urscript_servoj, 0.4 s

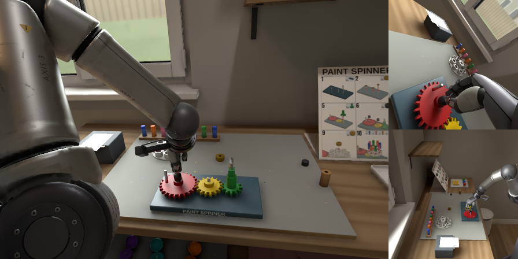R joints 146 -11 -54 139 105 -51 -122, 350 -333 87, 0 0 -100, 99 -12 0, 0, tips 14 36 103, 19 47 105, 5 47 105, -8 34 55. Torso joints 695. Base. Camera -146 -245 435, 87 -25 -43, -30 -95 -6
servoj([2.5507, -0.2000, -0.9358, 2.4306, 1.8399, -0.8985, -2.1296])
rq_move(255)
set_thumb([0.014, 0.036, 0.103])
set_index([0.019, 0.047, 0.105])
set_middle([0.005, 0.047, 0.105])
set_ring([-0.008, 0.034, 0.055])
set_torso([0.695])
set_base([0.000, 0.000, 0.0000])

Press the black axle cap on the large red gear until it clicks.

servoj([2.5130, -0.1671, -0.9138, 2.4276, 1.8976, -0.8992, -2.1850])
rq_move(226)
set_thumb([0.011, 0.026, 0.106])
set_index([0.020, 0.048, 0.105])
set_middle([0.005, 0.048, 0.105])
set_ring([-0.008, 0.034, 0.056])
set_torso([0.694])
